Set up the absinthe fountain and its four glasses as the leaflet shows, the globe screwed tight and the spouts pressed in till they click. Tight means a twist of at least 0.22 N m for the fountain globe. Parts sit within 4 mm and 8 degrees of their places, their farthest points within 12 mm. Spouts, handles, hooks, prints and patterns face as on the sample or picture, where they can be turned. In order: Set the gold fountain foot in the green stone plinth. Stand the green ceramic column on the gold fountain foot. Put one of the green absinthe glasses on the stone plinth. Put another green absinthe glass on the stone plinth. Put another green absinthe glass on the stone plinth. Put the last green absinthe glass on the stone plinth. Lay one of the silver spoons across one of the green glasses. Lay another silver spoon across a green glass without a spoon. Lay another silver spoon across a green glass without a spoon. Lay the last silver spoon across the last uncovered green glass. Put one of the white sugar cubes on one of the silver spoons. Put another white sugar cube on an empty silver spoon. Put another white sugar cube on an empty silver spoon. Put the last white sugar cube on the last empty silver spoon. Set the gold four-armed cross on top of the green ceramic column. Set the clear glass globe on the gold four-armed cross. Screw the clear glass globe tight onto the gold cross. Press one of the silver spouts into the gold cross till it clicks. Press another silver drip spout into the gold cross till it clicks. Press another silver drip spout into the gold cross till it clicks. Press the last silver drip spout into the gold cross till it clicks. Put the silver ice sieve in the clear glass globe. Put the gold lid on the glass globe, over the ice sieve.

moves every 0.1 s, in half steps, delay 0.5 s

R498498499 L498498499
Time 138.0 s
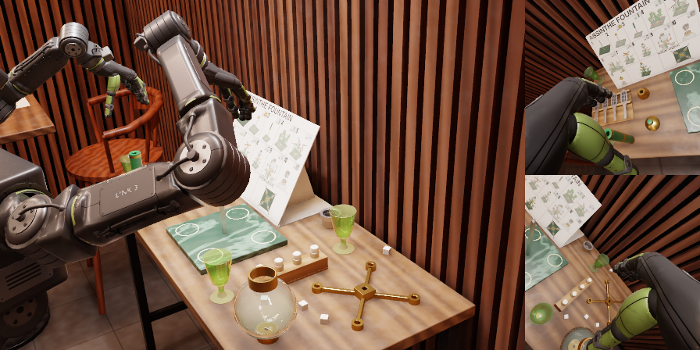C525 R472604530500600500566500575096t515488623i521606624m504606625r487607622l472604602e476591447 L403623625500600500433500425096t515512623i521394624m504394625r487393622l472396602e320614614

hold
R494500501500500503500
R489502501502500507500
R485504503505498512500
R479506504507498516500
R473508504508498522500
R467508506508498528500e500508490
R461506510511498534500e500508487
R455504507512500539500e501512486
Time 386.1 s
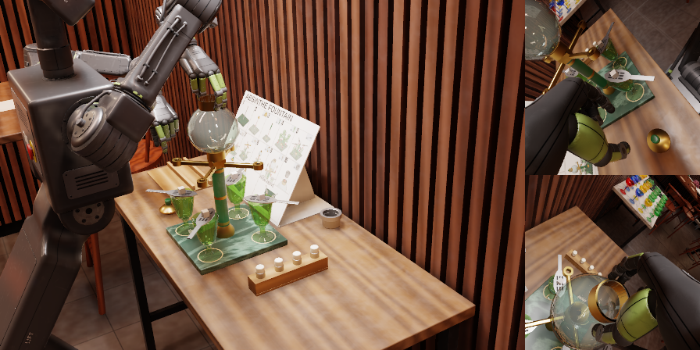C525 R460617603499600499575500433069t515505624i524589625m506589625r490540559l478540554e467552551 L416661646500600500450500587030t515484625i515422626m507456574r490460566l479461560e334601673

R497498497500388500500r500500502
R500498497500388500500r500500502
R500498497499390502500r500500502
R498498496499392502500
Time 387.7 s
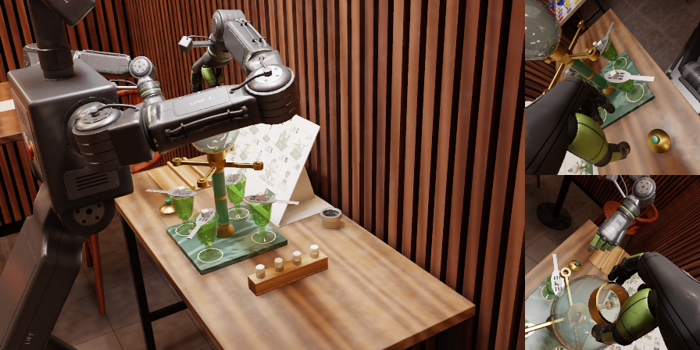C525 R460617602500600499428501569067t515506624i524588626m507588625r490540566l479539559e499589520 L416661646500600500450500587030t515484625i515422626m507456574r490460566l479461560e334601673

R498498496500392497500e449436572
R501498496500398497500e443424560
R500500497500404497500e431398547
R503498497500436497500e442414530
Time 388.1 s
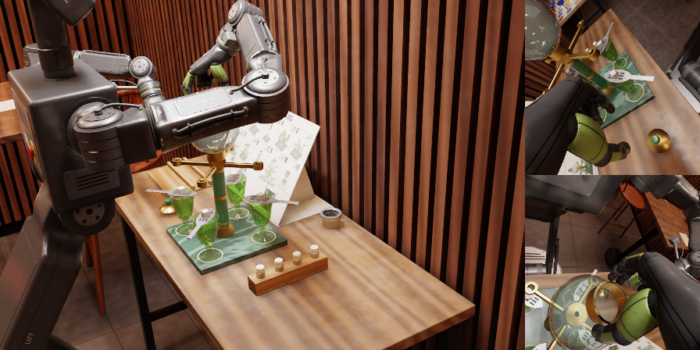C525 R460618603499600500400499494067t515506624i524588626m507588625r490540566l479539559e494591539 L416661646500600500450500587030t515484625i515422626m507456574r490460566l479461560e334601673

R501498496500472500500
hold
R503500497
hold
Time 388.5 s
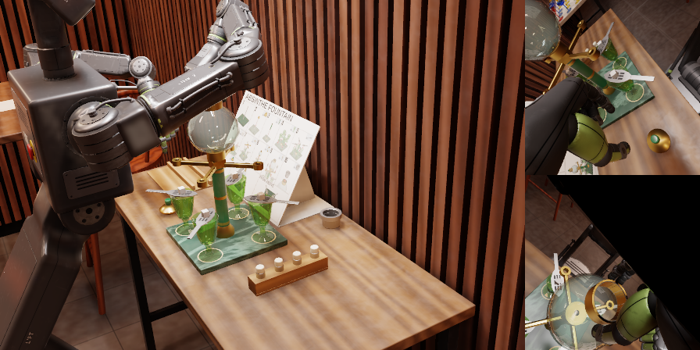C525 R460617603500600500437500422067t515506624i524588626m507588625r490540566l479539559e482574551 L416661646500600500450500587030t515484625i515422626m507456574r490460566l479461560e334601673

Rt500503500i500498500m500498500
Rt500506500i500496500m500495500
R498498496501502498500i500496500
Rt500505500i500496500m500495500
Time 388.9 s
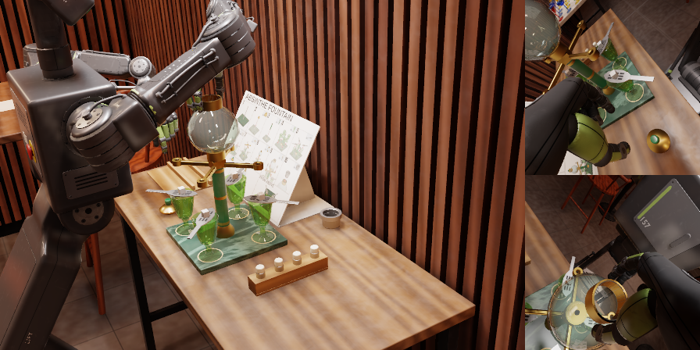C525 R460617602500600500442499418067t515506624i524588626m507588625r490540566l479539559e478570552 L416661646500600500450500587030t515484625i515422626m507456574r490460566l479461560e334601673

R501498496500504500500t500505500i500495500m500495500
R498498496500508500500t500499500i500495500m500495500
R498498496500514500500t500499500i500495500m500495500e507510498
R498498496500526500500i500501500m500495500e518522491
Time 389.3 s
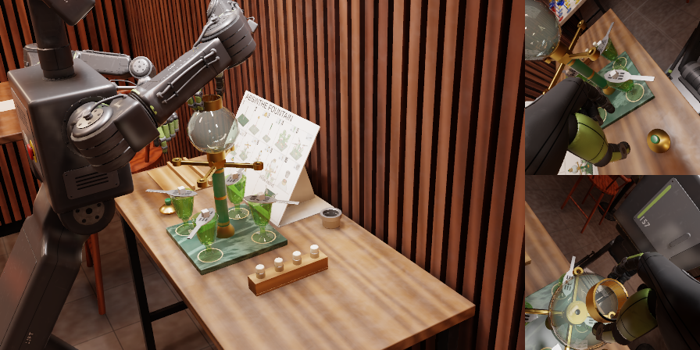C525 R460617603500600500442500419059t515510624i524584626m507585625r490540566l479539559e478569552 L416661646500600500450500587030t515484625i515422626m507456574r490460566l479461560e334601673

R500498497502542501500t501507500i500498500m500499500
R500498497502568501500t502515499i499495499m500496499r500500497l500500498
R500498497502594501500t502523497i499490499m499493498
R498498496502608501500m499491498r500500497l501500497e549514418
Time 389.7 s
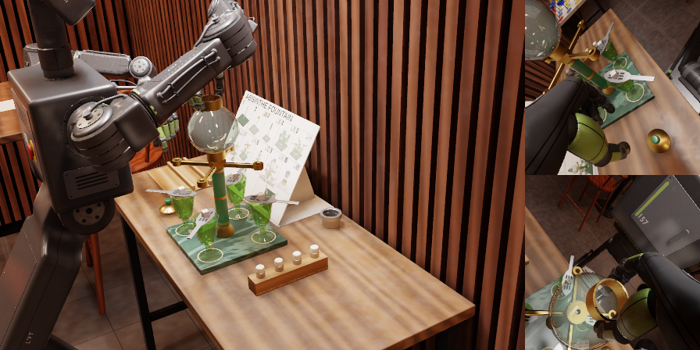C525 R460617603500600500437500422055t514510624i524580626m507580625r490540566l479539559e479570551 L416661646500600500450500587030t515484625i515422626m507456574r490460566l479461560e334601673

R498496493502612501500t503522497i499489499m499490498r500500497e549522411
R495496493502612501500t503522497r500500497l501501497
R495498493502612501500r500500497
R495498493502610501500r500500497l500500498e501452408
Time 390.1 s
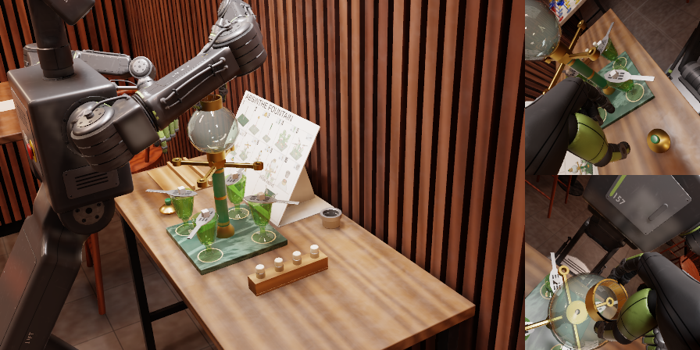C525 R460618603500600500408500460052t514512624i524580625m507578625r490540564l479539558e487573543 L416661646500600500450500587030t515484625i515422626m507456574r490460566l479461560e334601673

R495498493502610501500t505523497l500500498e482428418
R494498495502606501500r500501497l500500498e462412436
R494498495502598501500e440398459
R494498495500594500500
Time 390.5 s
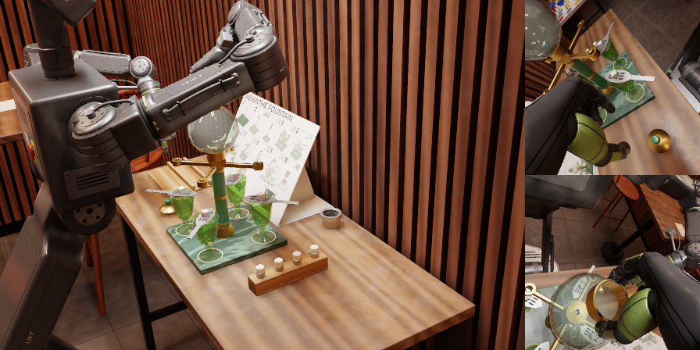C525 R461618603500600500414500550051t512512624i523579625m506578625r490540560l479540554e495573522 L416661646500600500450500587030t515484625i515422626m507456574r490460566l479461560e334601673

R494498495501592498500t507523497r499501499l500501499
R494498495501590498500e343368531
R494498495501594498500e304382557
R495498496501600498500t507522497r500501499l500501499e291416572
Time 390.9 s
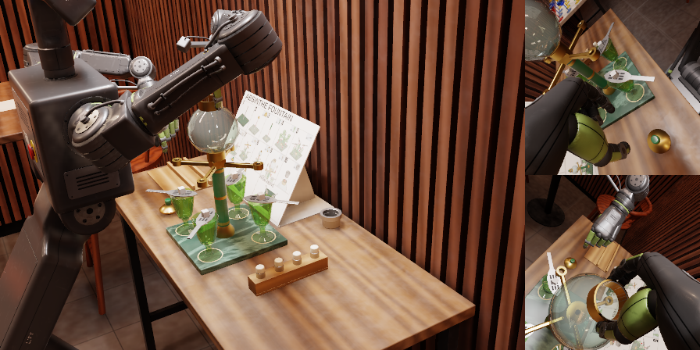C525 R461617603500600500464500593051t512512624i523579626m505578625r490541557l479540552e487555508 L416661646500600500450500587030t515484625i515422626m507456574r490460566l479461560e334601673

R497498497501604498500e332460572
R497498497501610498500e400490565
R498498499503612500500e462508565
R500498500503612500500e503520569
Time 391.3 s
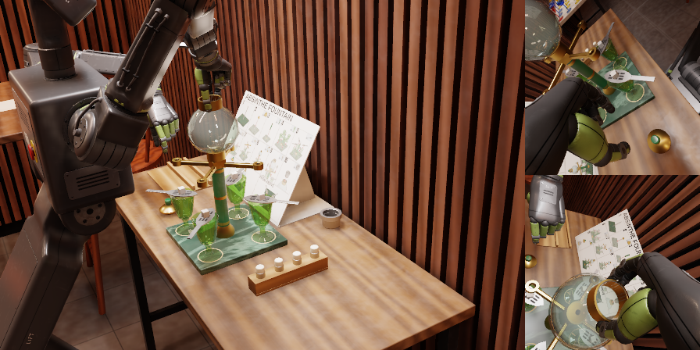C525 R460617602499600499530501595051t512513624i523579626m505579626r490542557l478541551e456529514 L416661646500600500451500587030t515484625i515422626m507456574r490460566l479461560e334601673

R499498502501610498500e530532577
R499498502498610499500e548544580
R499498502500612500500e561556581
R499498502500612500500e570566575
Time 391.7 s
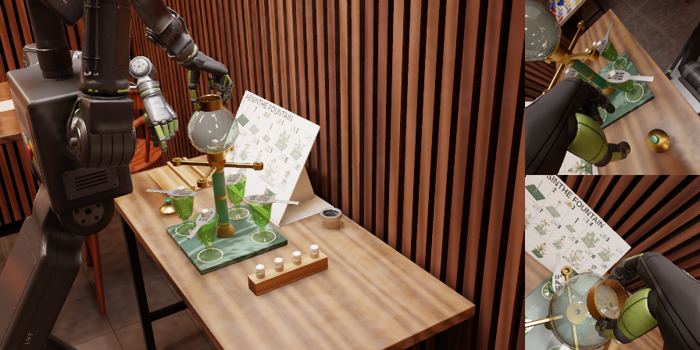C525 R460617602499600500593501536051t514513624i523580626m505579626r490542556l478542551e433525527 L416661646500600500450500587030t515484625i515422626m507456574r490460566l479461560e334601673

R499498502500612500500e575576569
R499498502500610500500e577582558
R500498500500582500500i499487498m501489497r500501500e556566538
R503498500498538499500
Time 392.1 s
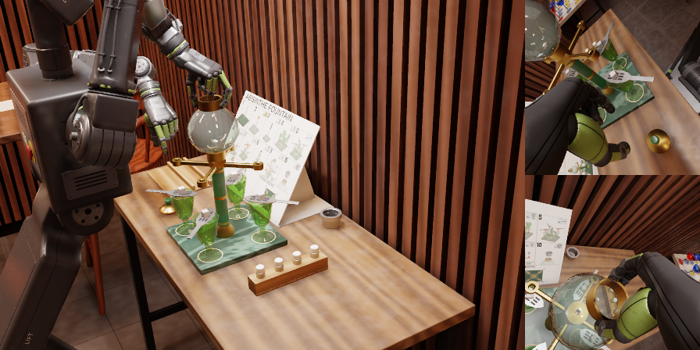C525 R460617602499600500594501465051t514513624i523580626m505579626r490542556l478542551e442533543 L416661646500600500450500587030t515484625i515422626m507456574r490460566l479461560e334601673

hold
R501498498501502498500
hold
hold
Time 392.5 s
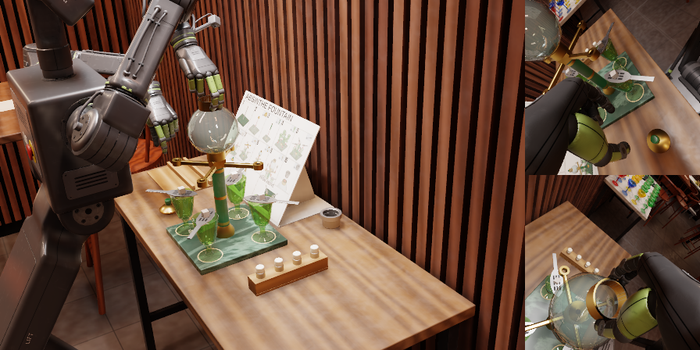C525 R459618602499600500545500411051t515514624i523580626m505579626r490542556l478542551e457548554 L416661646500600500450500587030t515484625i515422626m507456574r490460566l479461560e334601673

R501498498500500500500t503521496
hold
hold
hold
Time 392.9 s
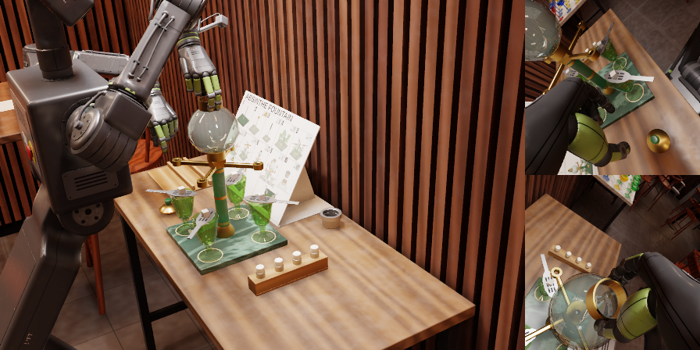C525 R459618602500600500541500409051t515513624i524580626m506579625r490543556l478542551e458549554 L416661646500600500450500587030t515484625i515422626m507456574r490460566l479461560e334601673

hold
R503498500500496500500t501512499i499493499m500494499
R503498500498494499500t500501500i500499500m500499500e507510504
R503498500498488499500t500498500i500502500m500502500e513512503
R503498500500482500500t500496500i500504500m500504500e514510499
R501498498500468500500t501492500i500508500m500509500r500499502l500499501e522512495
R498500496497450500500m500508500r500497503l500499504e536522491
R498498496497424500500t500496500i500503500m500505500r500498506l501498506e541516479
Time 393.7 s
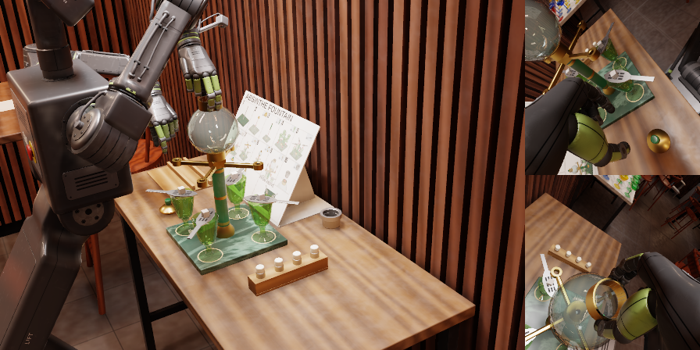C525 R459618602500600500542500409052t515513624i523580626m506579626r490543556l478542551e459549554 L416661646500600500450500587030t515484625i515422626m507456574r490460566l479461560e334601673

R498500496500402500500r500500504
R498498496500390500500t500501500m500499500r500500503l500500502
R498498496500388500500t500501500r500500502l500500502e532484438
R498498496500390500500r500500502
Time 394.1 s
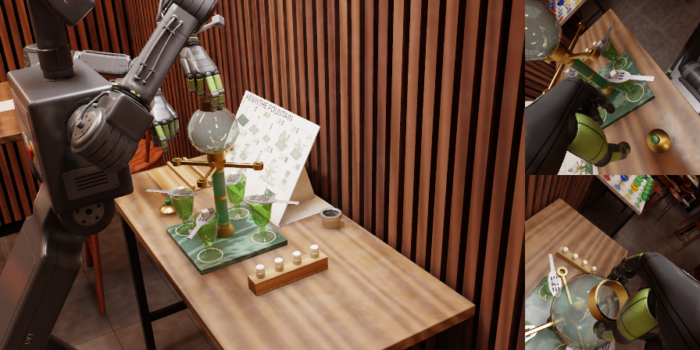C525 R460618603500600500558500419064t515507624i524587626m506586626r490542557l478541551e465552552 L416661646500600500450500587030t515484625i515422626m507456574r490460566l479461560e334601673

R498498496500390500500r500500502
R498500496497390500500r500500502l500500502
R498500496499390502500r500500502
R497498497500390500500l501500501
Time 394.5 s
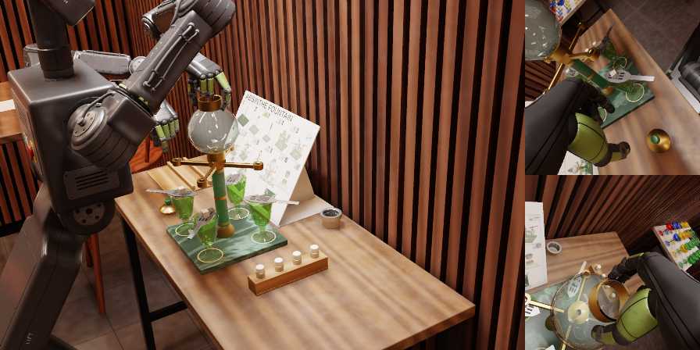C525 R460618603500600500598500478068t515505624i524588626m506588626r490541562l478540556e473551542 L416661646500600500450500587030t515484625i515422626m507456574r490460566l479461560e334601673

R497498497500390500500r500499501
R498498496500396500500e542566439
R500498497502404501500
R498496499502408501500
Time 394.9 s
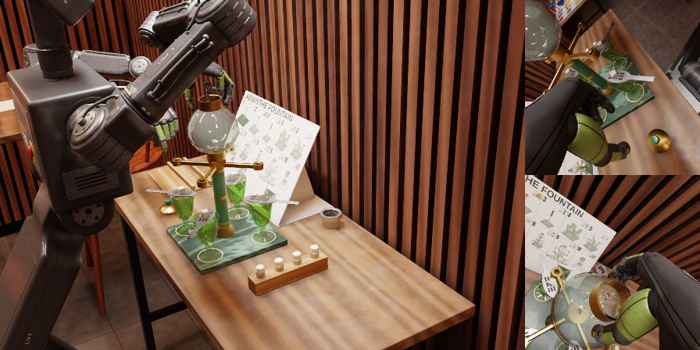C525 R460618602500600499582501557067t515505624i524588626m506588626r490541564l478539559e486558524 L416661646500600500450500587030t515484625i515422626m507456574r490460566l479461560e334601673

R500498500500408500500
R501498498500406500500
R500498497500402500500
R500498497500398500500
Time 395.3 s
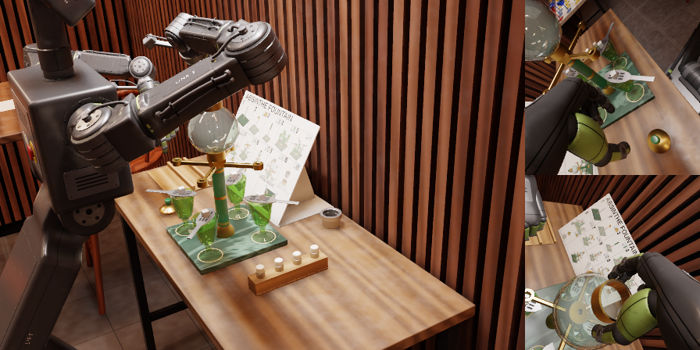C525 R460618602501600500518500598067t515506624i524588626m506588626r490540566l479540559e495572511 L416661646500600500450500587030t515484625i515422626m507456574r490460566l479461560e334601673

R498498496498394499500
R498498496500392497500
R498498499501390498500e472512594
R500498497500388500500e463488596
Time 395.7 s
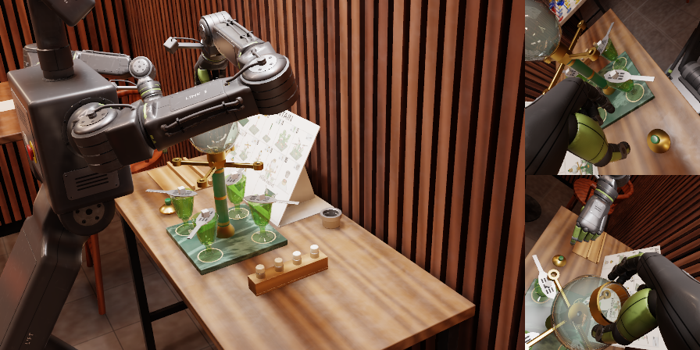C525 R460618602500600500451500587067t515506624i524588626m506588626r490540566l479540559e499586515 L416661646500600500450500587030t515484625i515422626m507456574r490460566l479461560e334601673

R500498497498388499500e455462587
R500498497500390497500e448438576
R500498497500396497500e442422561
R501498496500404497500e432398548
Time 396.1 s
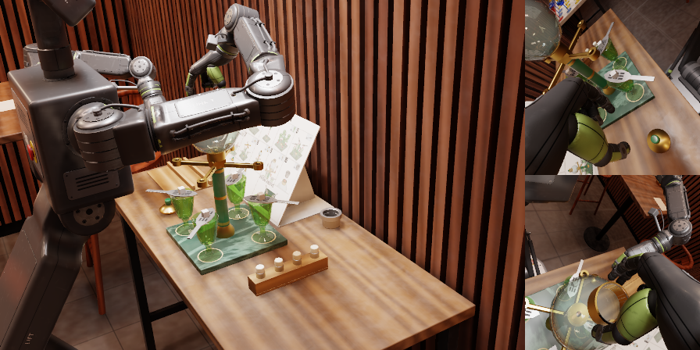C525 R460618602500600500404500527067t515506624i524588626m506588626r490540566l479540559e496592533 L416661646500600500450500587030t515484625i515422626m507456574r490460566l479461560e334601673

R501498496500432497500e440410529
R501498496501470498500
hold
hold
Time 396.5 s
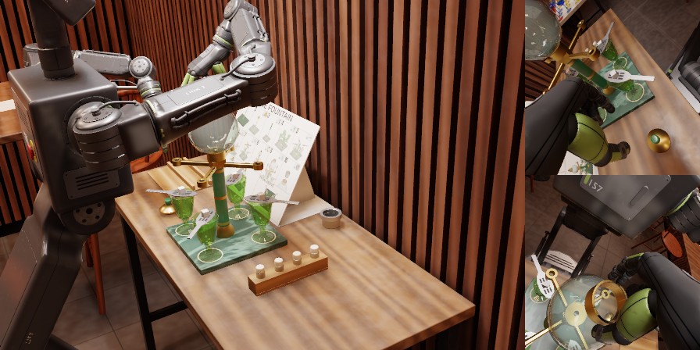C525 R460618603499600500415499448067t515506624i524588626m506588626r490540566l479540559e486581549 L416661646500600500450500587030t515484625i515422626m507456574r490460566l479461560e334601673

R501498496500500500500
hold
R497498497t500505500i500496500m500495500
hold
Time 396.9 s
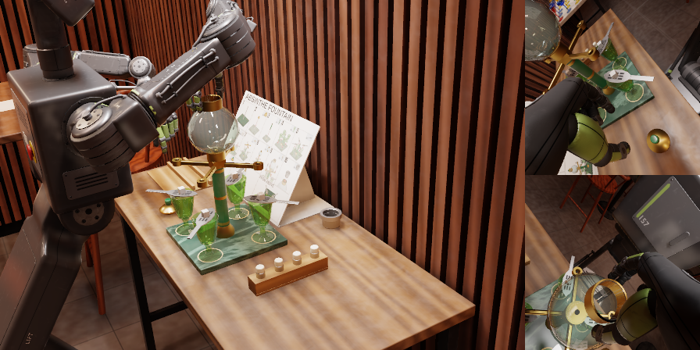C525 R459618603500600500442500419067t515506624i524588626m506588626r490540566l479540559e479570552 L416661646500600500450500587030t515484625i515422626m507456574r490460566l479461560e334601673

R500498497500502500500t500505500i500496500m500495500
R500498497500504500500t500505500i500496500m500495500
R500498497500506500500i500496500m501495500
R498498496500508500500t500499500i500495500m501494500
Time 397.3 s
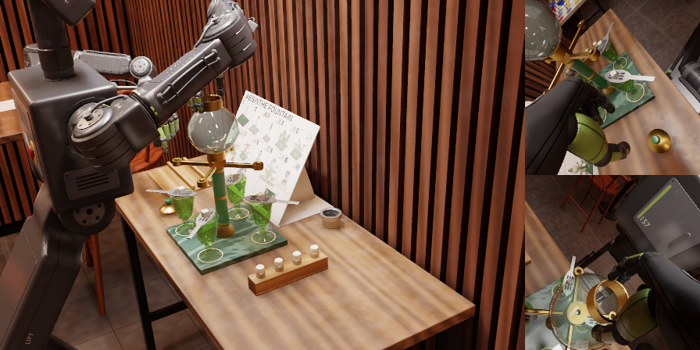C525 R460618602500600500442500419067t515506624i524588626m506588626r490540566l479540559e479570552 L416661646500600500450500587030t515484625i515422626m507456574r490460566l479461560e334601673

R498498496500516500500i500499500m500498500e511514493
R498498496502534501500t501513499i500495499m500494498r500501499l500500499e524526486
R501498496502552501500t502527496i499490499m499490497r500500497l500500497
R501498496500578500500t503535493i499486498m499486496
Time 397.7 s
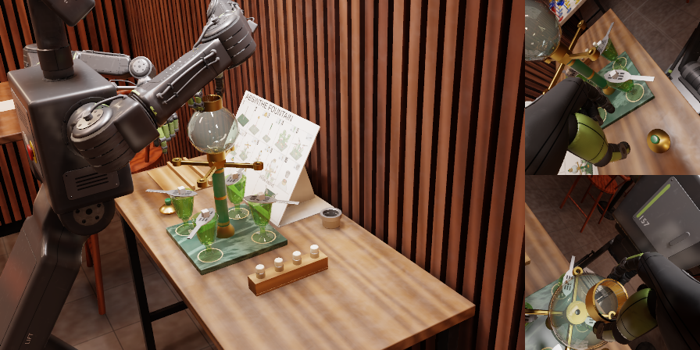C525 R460618603500600500440500420056t515511624i524582626m506581626r490540566l479540559e479570552 L416661646500600500450500587030t515484625i515422626m507456574r490460566l479461560e334601673

R498498496501602498500t504533493r500500497
R497498495502612501500t505534492i498484497m500484495r500500497l501501498e551518412
R495498493502612501500r500500497l501501498
R495498493502612501500m500484496r500500497l500501498
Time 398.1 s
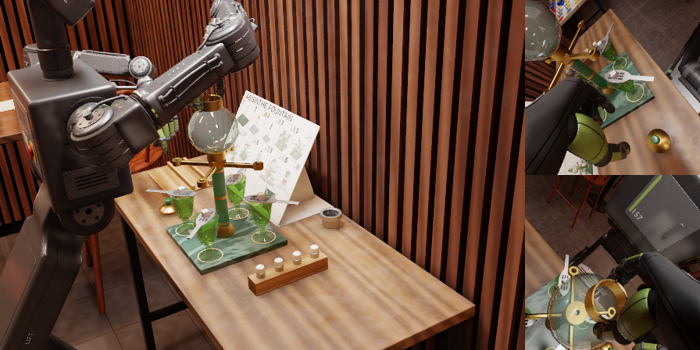C525 R460618603500600500423500436053t514511624i524580625m506578625r490540565l479540558e483573548 L416661646500600500450500587030t515484625i515422626m507456574r490460566l479461560e334601673

R495498493502614501500
R495498493502614501500t507534492i499485498r500501497l500500498
R495498493502610501500e474422424
R494498495502602501500e452400445
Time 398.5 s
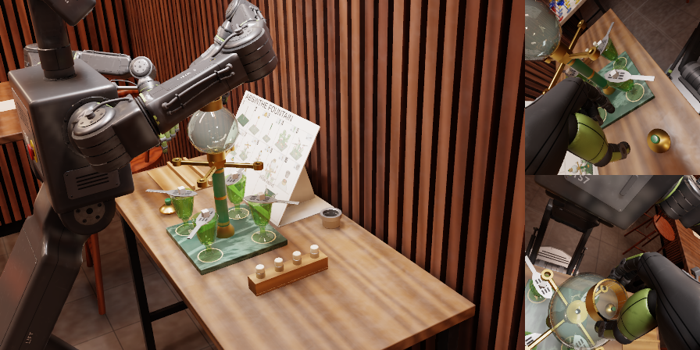C525 R460618603500600500400500499051t513512624i524579625m506578625r490540561l479540556e493575531 L416661646500600500450500587030t515484625i515422626m507456574r490460566l479461560e334602673

R492498494502594501500t508534492r499501498l500501498e430388469
R491500495501590498500
R491500495501592498500
R493498496500592500500r500502499e327374542
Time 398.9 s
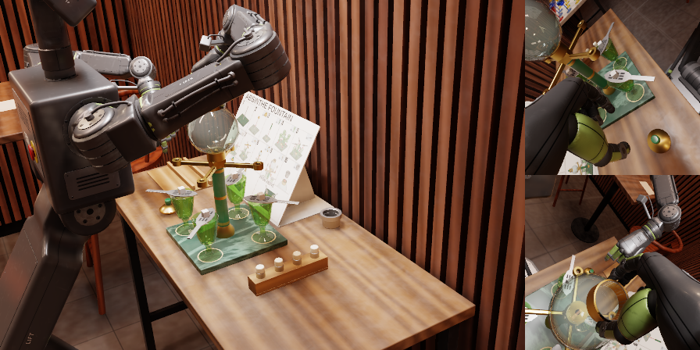C525 R461618603500600499432501574051t512512624i524579625m506578625r491540558l479541553e492564512 L416661646500600500450500587030t515484625i515422626m507456574r490460566l479461560e334601673

R493498496500596500500e299398563
R495498496501602498500e315436571
R495498496501608498500e376474566
R497500497503612500500t509533492i498483497m500482495e441500566
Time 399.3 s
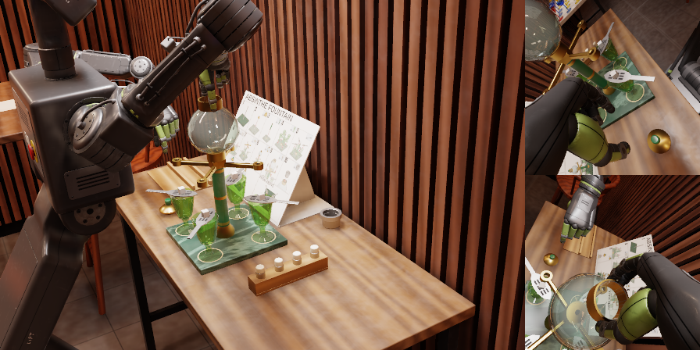C525 R461618603500600500504500600051t512513624i524579625m506579626r490541556l478542551e472539509 L416661646500600500451500587030t515484625i515422626m507456574r490460566l479461560e334601673

R498500499503612500500e488516568
R497498500500610500500e517528574
R496498502500592500500e528532567
R497498503501568498500e529530552
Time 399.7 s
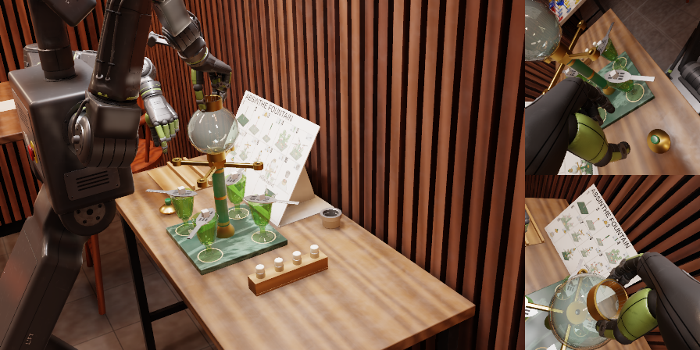C525 R460618602500600499563501578051t513514624i524580626m506579626r490543556l478542551e437524522 L416661646500600500450500587030t515484625i515422626m507456574r490460566l479461560e334601673

R497498503501556498500e530528545
R499498502500554500500e531530544
R499498502500554500500e531534541
R500498503500552500500t504533492e534536538
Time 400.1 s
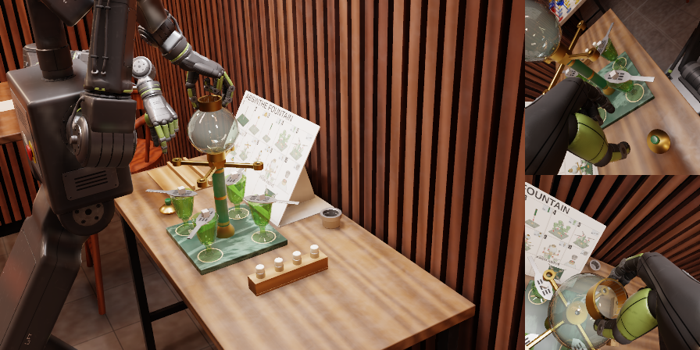C525 R460618602499600500600501508051t516513624i524580625m505578626r490543556l478542551e439529535 L416661646500600500450500587030t515484625i515422626m507456574r490460566l479461560e334601673

R500498503500552500500e535538536
R499498502500554500500e535540536
R499498502501556498500e536542532
R500498497500498500500e497498500
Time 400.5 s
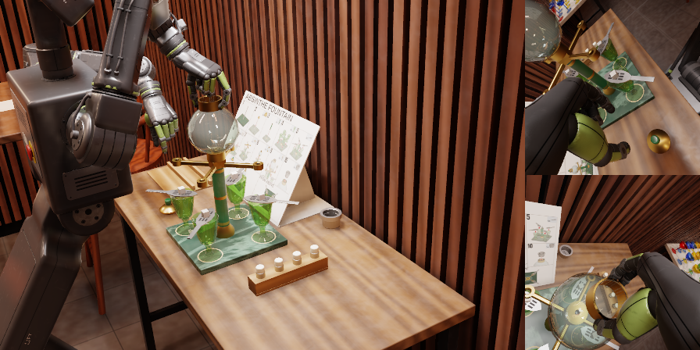C525 R460618602500600500594500466051t516513624i524580625m505578626r490543556l478542551e446535544 L416661646500600500450500587030t515484625i515422626m507456574r490460566l479461560e334601673

Rt512532493
hold
hold
Rt504533492m500483495
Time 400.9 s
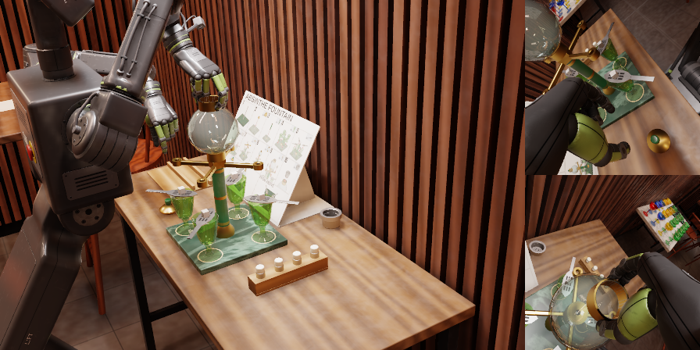C525 R460618602500600500571500429051t511514624i525580625m506580626r490543556l478542551e454543550 L416661646500600500450500587030t515484625i515422626m507456574r490460566l479461560e334601673

hold
R502498501501506498500
R502498501501512498500e507512511
R500498500500516500500
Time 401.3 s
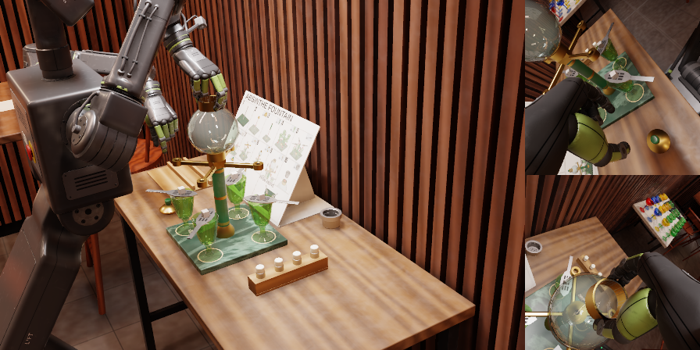C525 R459618602499600500578500437051t517513624i524580625m505578626r490543556l478542551e452540548 L416661646500600500450500587030t515484625i515422626m507456574r490460566l479461560e334601673

R500498500500518500500e511516512
R500498500500520500500
R501498498500520500500e513516513
R501498498500520500500
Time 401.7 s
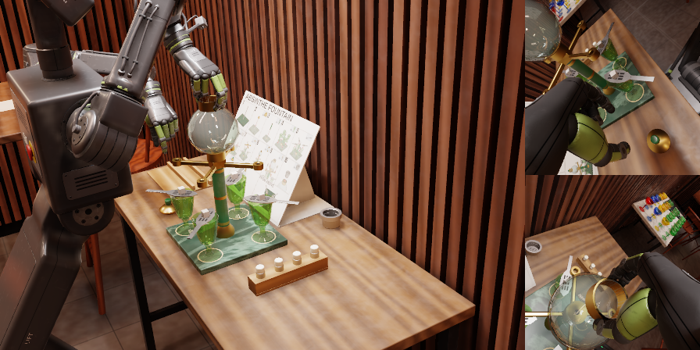C525 R459618602500600500576500435051t516513624i524580625m505578626r490543556l478542551e452541549 L416661646500600500450500587030t515484625i515422626m507456574r490460566l479461560e334601673

R501498498500520500500e511518512
R500498497500516500500
R500498497500512500500
R501498498500508500500e505508507
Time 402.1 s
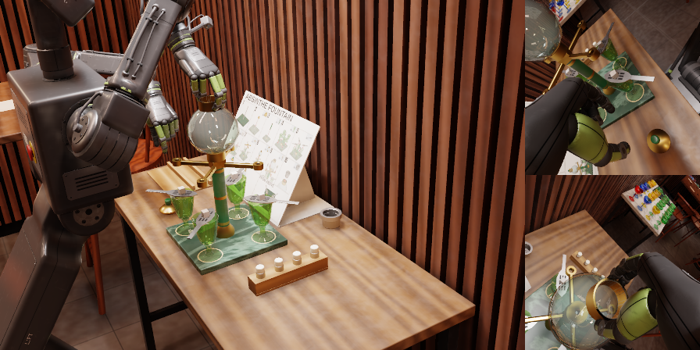C525 R460618602499600500567500426051t514514624i524580625m505579626r490543556l478542551e455544551 L416661646500600500450500587030t515484625i515422626m507456574r490460566l479461560e334601673

R501498498501508498500e508510506
R501498498501508498500e505508507
R501498498500506500500e502506507
R501498498500504500500
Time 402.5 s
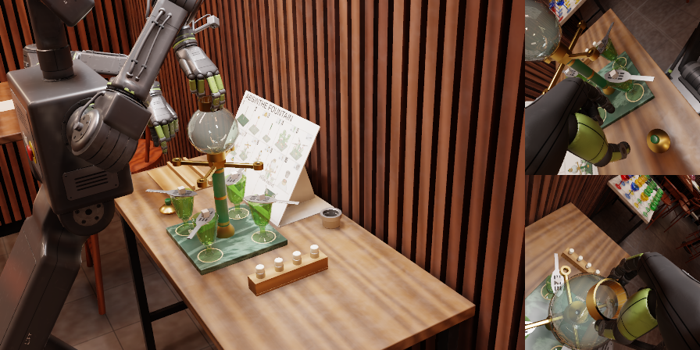C525 R460618602499600500558500418051t515513624i524580625m506579626r490543556l478542551e457546552 L416661646500600500450500587030t515484625i515422626m507456574r490460566l479461560e334602673

hold
hold
R501498498500510500500t504533492m501483495e509514508
R501498498500518500500e520524511
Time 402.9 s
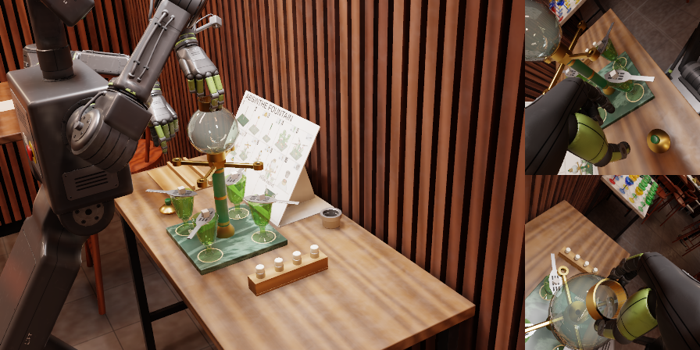C525 R460618602500600500553500415051t515513624i524580625m505579626r490543556l478542551e458548553 L416661646500600500450500587030t515484625i515422626m507456574r490460566l479461560e334601673

R501498498500522500500e520524511
R501498498500522500500
R500498497500522500500
R500498497501522498500
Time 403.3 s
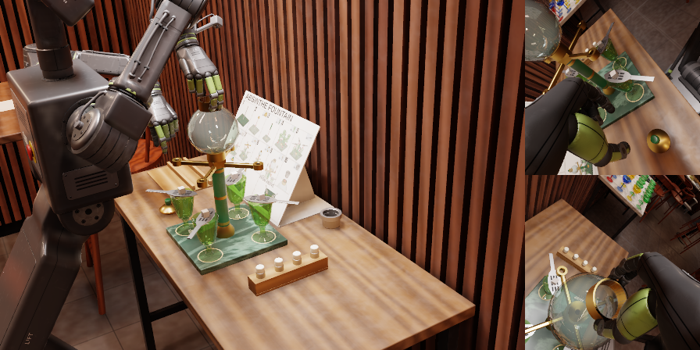C525 R459618602500600500552500414051t516513624i524580625m505579626r490543556l478542551e459549553 L416661646500600500450500587030t515484625i515422626m507456574r490460566l479461560e334601673

R500498497501520498500t509533493i497483497
R500498497500516500500
R500498497500510500500
hold
